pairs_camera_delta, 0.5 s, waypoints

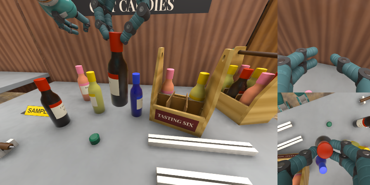R -43 -120 190, -23 92 33, -90 -33 29, 18, tips 0 -17 145, 12 18 146, -12 16 147. L -246 -266 387, -7 -8 99, 100 -4 6, 22, tips 0 20 145, 12 -19 147, -12 -19 146. Base. Head 2 29. Camera 283, 0 -88 -48

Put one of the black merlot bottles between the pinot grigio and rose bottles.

R: position x=+76 y=-7 z=-51 rotation rx=+4.0 ry=-24.6 rz=-19.5 grip=-15 thumb thumb_x=+0 thumb_y=+24 thumb_z=-12 index index_x=+0 index_y=-19 index_z=-8 middle middle_x=+0 middle_y=-21 middle_z=-9 | L: position x=+0 y=+0 z=-1 grip=-1 thumb thumb_x=+0 thumb_y=+0 thumb_z=+0 index index_x=+0 index_y=-1 index_z=+0 middle middle_x=+0 middle_y=+0 middle_z=+0 | head pan=-0.1 tilt=+0.0
